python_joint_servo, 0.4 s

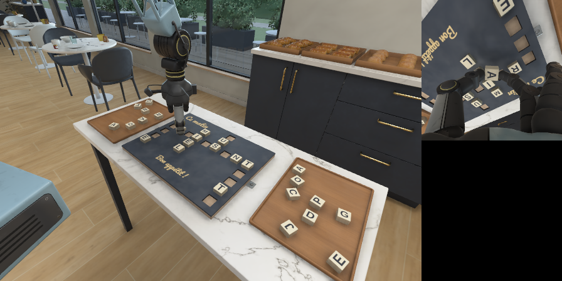R joints 1 36 -7 118 9 27 -45, 631 -67 81, 1 0 -100, 86 51 1, 27, tips 0 -27 176, 30 115 165, 0 24 178, -30 115 165. Torso joints 547. Camera 58 -404 485, 76 29 -58, 36 -93 1
arm.servo_j([0.025, 0.621, -0.114, 2.051, 0.154, 0.467, -0.790])
arm.gripper.move(0.027)
arm.move_thumb(0.000, -0.027, 0.176)
arm.move_index(0.030, 0.115, 0.165)
arm.move_middle(0.000, 0.024, 0.178)
arm.move_ring(-0.030, 0.115, 0.165)
torso.move(0.547)

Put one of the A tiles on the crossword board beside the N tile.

arm.servo_j([0.122, 0.662, -0.249, 2.015, 0.308, 0.493, -0.533])
arm.gripper.move(0.023)
arm.move_thumb(0.000, -0.025, 0.176)
arm.move_middle(0.000, 0.021, 0.177)
arm.move_ring(-0.030, 0.116, 0.164)
